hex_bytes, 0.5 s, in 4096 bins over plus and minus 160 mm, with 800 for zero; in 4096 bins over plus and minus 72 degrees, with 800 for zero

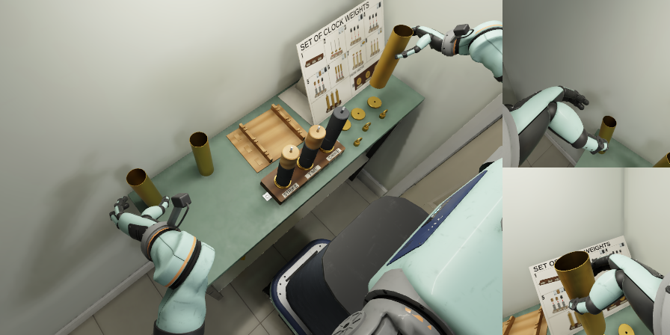R 414 562 664, -82 56 -8, -5 5 100, 45, tips 12 11 104, 20 69 105, 6 69 105. L -197 544 201, -7 64 76, 99 0 10, 66, tips 13 0 104, 20 -79 105, 5 -79 105. Base. Camera 866, 2 89 46, 100 -2 0

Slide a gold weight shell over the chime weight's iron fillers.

C164249B29D68226B8A0B8138107F88008008008008008008008008008008008002D3800800800800800800800800800800800800
